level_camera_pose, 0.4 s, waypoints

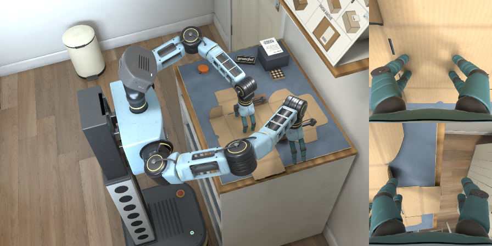R 293 1327 885, 3 99 -13, 27 -13 -95, 112, tips 19 -68 130, 19 66 131, -19 66 131, -19 -68 130. L 130 1394 1082, 0 100 0, 27 0 -96, 81, tips 19 49 131, 19 -48 131, -19 -48 131, -19 47 131. Base. Camera 1422, -8 78 62, 100 10 0
R573832471503599487527487405112t500500500i500500500m500500500r500500500 L533848521500600500527500404081t500500500i500500500m500500500r500500500 B500500500

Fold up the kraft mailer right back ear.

R569834487504599486527486405112t500501501i500500501r500497499 L532851521500600501527501404079t500499500i500501500r500506500
